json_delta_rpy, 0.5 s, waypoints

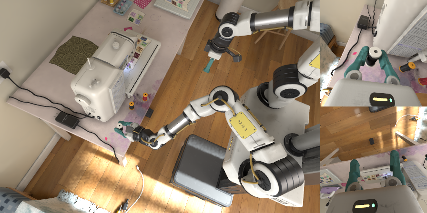R 355 -190 316, 0 0 -100, 0 100 0, 72. L 605 162 95, 94 -3 -34, -3 -100 0, 20. Camera 413 401 950, 7 -44 -90, -91 -39 12

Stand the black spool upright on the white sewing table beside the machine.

{"right": {"position": {"x": 0.5, "y": -0.4, "z": -0.1}}, "left": {"position": {"x": -0.5, "y": -0.8, "z": -60.1}, "rotation": {"roll": 0.0, "pitch": 0.1, "yaw": -0.1}, "grip": 0.26}}
